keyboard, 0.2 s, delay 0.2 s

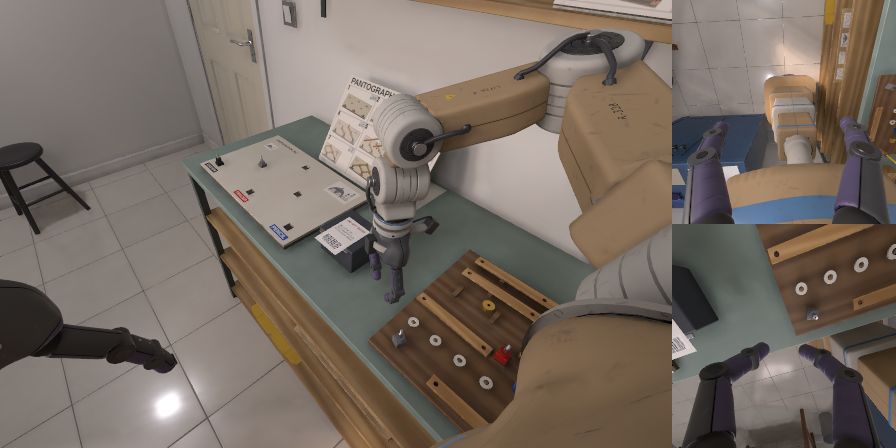R 86 496 380, 0 100 0, 32 0 -95, 34, tips 0 -25 146, 0 25 147. L -210 283 87, 0 100 0, 77 0 64, 126, tips 0 75 146, 0 -74 147. Base. Head -40 42. Camera 635, 0 67 74, 100 0 0

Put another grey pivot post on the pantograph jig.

R> d1 s1 L> d1 s1 B -21 0 0.0
